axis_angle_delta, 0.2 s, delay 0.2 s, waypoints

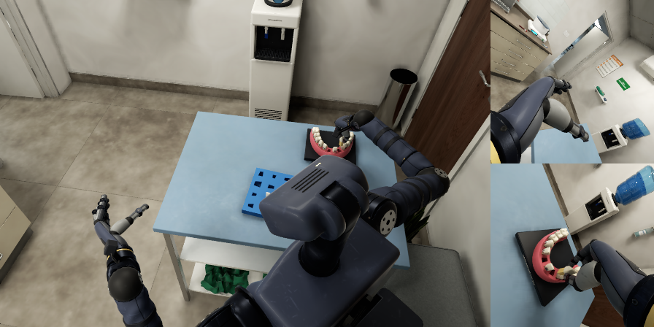R 437 -662 978, -6 -22 -97, 96 -28 0, 5, tips 16 32 124, 16 60 125, 6 45 63, -10 43 56, -22 42 51. L 510 217 1228, 58 -81 -5, -81 -58 5, 96, tips 15 12 123, 21 -106 124, 4 -106 125, -13 -107 122, -28 -104 102. Base. Camera -101 321 1997, 50 -43 -75, -64 -77 1

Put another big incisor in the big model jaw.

right position: 0.0 0.0 -2.6; rotation: 0.42 0.23 0.88 0.5; gripper: 0.0; thumb: 0.2 1.7 -0.6; index: 0.3 -1.8 -0.7; middle: 0.0 0.0 0.0; ring: 0.0 0.0 0.0; little: 0.1 -0.1 0.1
left position: 0.0 0.0 0.0
base: 0.0 0.0 0.0
